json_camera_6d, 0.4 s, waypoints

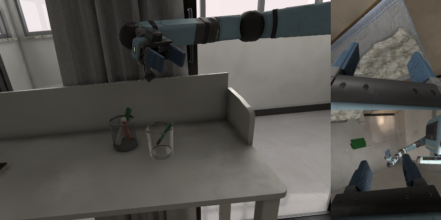R 12 -123 538, 63 54 -56, 76 -30 58, 60. L 446 -33 -69, 8 92 37, 74 20 -64, 94. Camera 1124, -8 -92 -37
{"right": {"position": [0.012, -0.123, 0.538], "rotation": [-0.146, 0.787, 0.600, 0.761, -0.298, 0.576], "gripper": 0.060}, "left": {"position": [0.446, -0.033, -0.069], "rotation": [0.665, -0.327, 0.672, 0.743, 0.197, -0.639], "gripper": 0.094}}

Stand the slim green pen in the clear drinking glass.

{"done": true}
